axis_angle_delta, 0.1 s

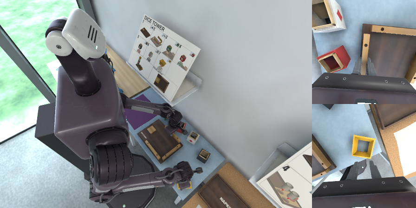R 327 -246 113, 0 0 -100, 0 -100 0, 32. L 410 58 54, 0 1 -100, -94 -35 0, 13. Base. Camera 153 -397 1089, 17 57 -80, 95 -30 -1

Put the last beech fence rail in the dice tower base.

right position: 0.0 0.0 0.0; rotation: -0.99 -0.17 0.01 0.1
left position: 0.0 0.0 -0.9; rotation: -0.21 -0.63 -0.75 0.7; gripper: 0.0
